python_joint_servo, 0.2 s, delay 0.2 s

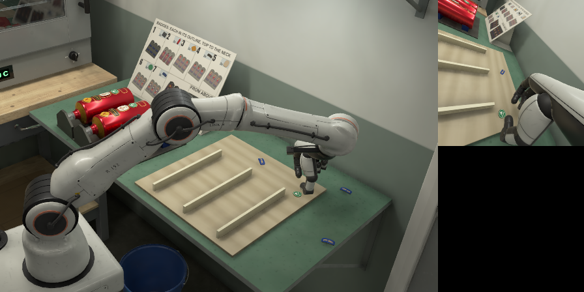R joints 24 46 60 14 87 -121, 742 -150 50, 2 0 -100, 50 87 1, 20, tips 24 38 154, 24 96 156, 9 62 105, -14 58 94, -30 56 85. Torso joints 467. Base. Camera -223 -925 949, 53 64 -55, 80 -60 7
arm.servo_j([0.415, 0.796, 1.054, 0.247, 1.515, -2.113])
arm.gripper.move(0.020)
arm.move_thumb(0.024, 0.038, 0.154)
arm.move_index(0.024, 0.096, 0.156)
arm.move_middle(0.009, 0.062, 0.105)
arm.move_ring(-0.014, 0.058, 0.094)
arm.move_little(-0.030, 0.056, 0.085)
torso.move(0.467)
base.move(0.000, 0.000, 0.000)

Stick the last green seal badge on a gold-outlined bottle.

arm.servo_j([0.414, 0.841, 0.996, 0.216, 1.587, -2.178])
arm.move_index(0.024, 0.095, 0.156)
arm.move_middle(0.008, 0.063, 0.105)
